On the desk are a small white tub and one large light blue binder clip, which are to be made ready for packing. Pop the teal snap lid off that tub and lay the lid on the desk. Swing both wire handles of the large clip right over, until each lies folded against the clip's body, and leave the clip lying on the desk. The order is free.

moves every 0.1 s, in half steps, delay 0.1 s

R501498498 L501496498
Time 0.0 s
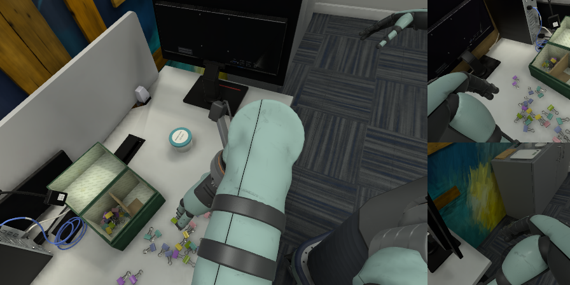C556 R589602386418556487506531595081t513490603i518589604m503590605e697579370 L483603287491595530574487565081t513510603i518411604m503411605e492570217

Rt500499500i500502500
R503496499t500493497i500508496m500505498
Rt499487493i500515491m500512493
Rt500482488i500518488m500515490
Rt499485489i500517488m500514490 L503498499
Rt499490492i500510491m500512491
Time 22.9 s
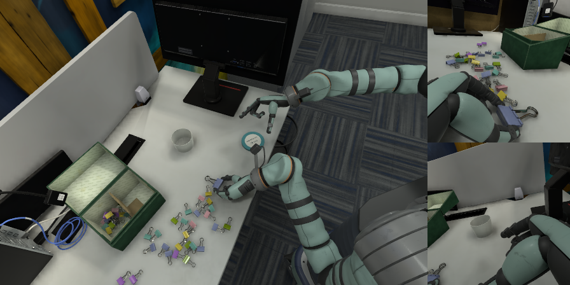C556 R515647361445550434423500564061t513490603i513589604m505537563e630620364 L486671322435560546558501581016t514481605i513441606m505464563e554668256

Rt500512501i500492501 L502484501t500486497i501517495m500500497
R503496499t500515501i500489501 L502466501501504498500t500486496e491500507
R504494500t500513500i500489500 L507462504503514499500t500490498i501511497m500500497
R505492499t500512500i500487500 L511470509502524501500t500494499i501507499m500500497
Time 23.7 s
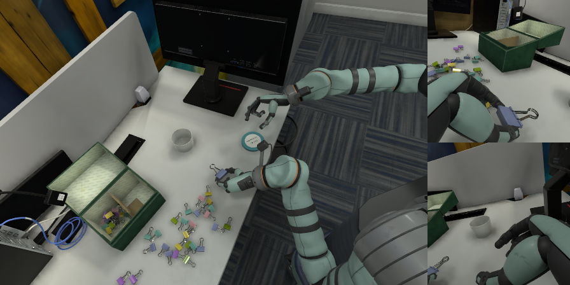C556 R516646361445550434423500564022t513517605i513565605m505537563e631619364 L489662326450560563577498563015t513481605i512443606m506463557e549668250

R504494500t500506499i500493499m500500498 L513484517503536502500m500499498
Rt500501500i500498500m500500499 L513484517503536499500t501490498i501509498
R504494500t500503499i500495499 L513484517503536499500t501492498i501508498e449480465
Rt501508498i501491498m500500498 L513484517502536501500t501490498i501509498m500500499e442476465
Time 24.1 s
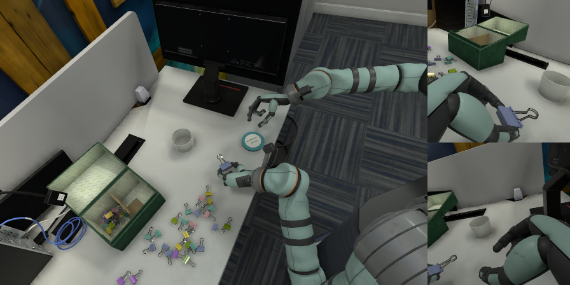C556 R516646362445550434423500564014t513521604i513559605m505537561e631619364 L492660331469558575592498540015t513481605i512443606m506463554e539665241

R504496500t499500500i500501500m500500501 L513484517502536501500t501489497i502511497m500500499
R504496500t500505499i500497500m500499500 L513484517503536499500t501488498i502512497
R504494500t499496501i499504501m500500502 L512484519503538499500t501487497i502513496
R504494500t500502500i500498500 L510484518502538501500t501486497i502515496e434460474
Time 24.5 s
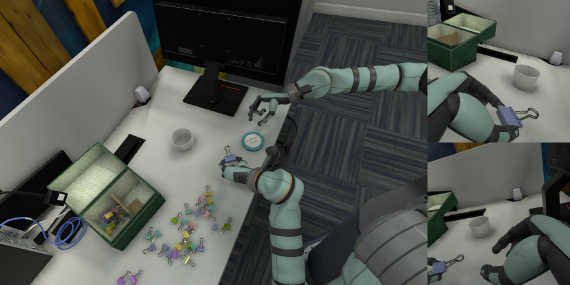C556 R516646362445551434423500564009t513524603i514556604m505536561e631619364 L496657336491557582599498513015t513480604i513443606m506463553e527659234

Rt500496501i499502501 L511484516502536501500m500500499e433454479
R504494500 L513482517503536499500i502514496e436452483
L512484519503536499500e438450486
R505496499 L512486519503536499500e440448492
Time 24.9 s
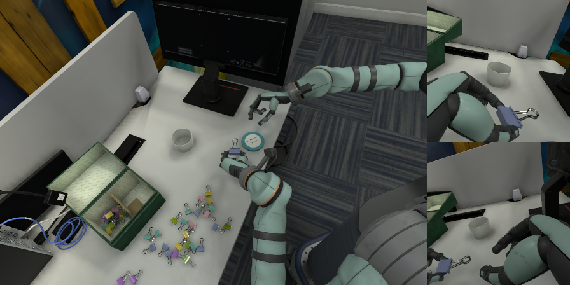C556 R517645363445551434423500564013t513521604i513558605m505537562e632619365 L499654340517556581598498481015t513480604i512444606m506463553e510647228

R504494500 L514484520503536502500e441444497
R504494500 L514482520503536502500
L511482521503536499500
R505496499 L511484521503536499500
